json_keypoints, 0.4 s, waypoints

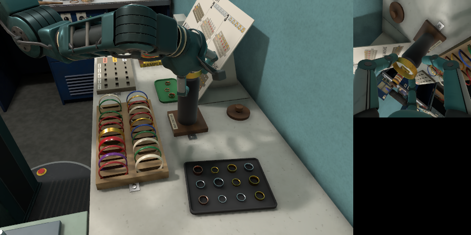R 612 -151 997, 17 55 -82, -95 -14 -29, 65, tips 0 -44 153, 29 17 151, -39 22 152. Base. Camera 536 -700 1325, 7 76 -64, 100 -8 1
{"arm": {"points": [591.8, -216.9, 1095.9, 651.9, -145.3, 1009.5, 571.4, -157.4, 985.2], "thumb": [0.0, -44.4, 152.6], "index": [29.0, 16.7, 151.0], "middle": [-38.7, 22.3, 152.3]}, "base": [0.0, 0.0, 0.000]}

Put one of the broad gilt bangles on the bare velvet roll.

{"arm": {"points": [593.9, -217.0, 1026.6, 645.9, -145.5, 938.1, 579.1, -156.0, 918.4], "thumb": [0.0, -36.5, 151.4], "index": [29.1, 16.3, 151.0], "middle": [-29.2, 16.6, 150.6]}}
